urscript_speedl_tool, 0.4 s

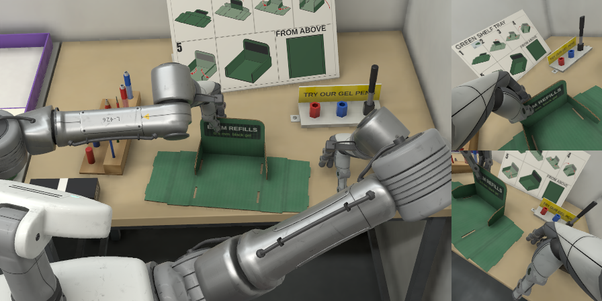R 196 1065 990, -18 97 -14, -10 12 99, 104, tips 9 -10 133, 25 112 135, 7 112 135, -12 113 131. L -51 1012 1115, 19 98 -2, -22 2 -97, 0, tips 18 -45 134, 25 -58 135, 7 -57 135, -12 -55 131. Base. Camera 1107, -2 70 71, 100 3 0

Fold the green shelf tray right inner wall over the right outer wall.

speedl(in_tool([0.000, 0.003, 0.002, 0.00, 0.00, 0.00]), a=5) # right
rq_move(0) # right
set_thumb([0.000, 0.000, 0.000]) # right
set_index([0.000, 0.000, 0.000]) # right
set_middle([0.000, 0.000, 0.000]) # right
set_ring([0.000, 0.000, 0.000]) # right
speedl(in_tool([0.000, 0.000, 0.000, 0.00, 0.00, 0.00]), a=5) # left
rq_move(255) # left
set_thumb([0.000, 0.000, 0.000]) # left
set_index([0.000, 0.000, 0.000]) # left
set_middle([0.000, 0.000, 0.000]) # left
set_ring([0.000, 0.000, 0.000]) # left
set_base([0.000, 0.000, 0.000])
